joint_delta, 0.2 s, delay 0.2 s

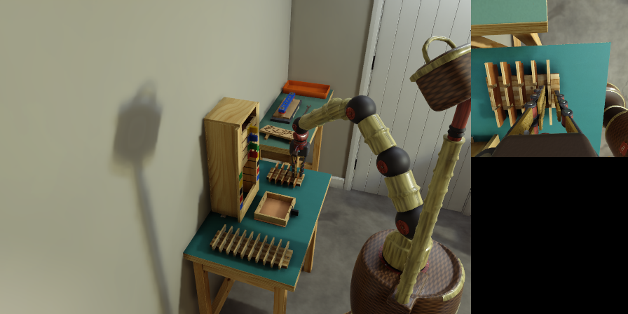R joints 22 39 6 85 0 50 51, 656 -255 51, -1 0 -100, -96 -28 1, 19. Torso joints 70. Base. Camera -131 1192 1268, 53 -64 -56, -78 -62 -3

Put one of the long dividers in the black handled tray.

R500504504501500491500481 B500500500
